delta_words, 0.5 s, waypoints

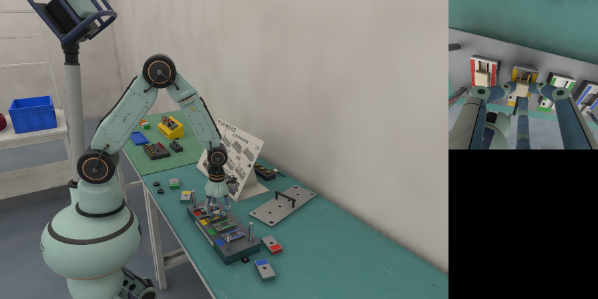R -46 697 1004, -5 100 -1, 20 0 -98, 20, tips 0 -21 146, 14 9 145, -14 8 145. Base. Camera 765, -1 39 92, 100 2 0

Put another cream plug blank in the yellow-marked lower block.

R right 0 tipaway 0 open 11t500494500i504502500m496502500 B501501500
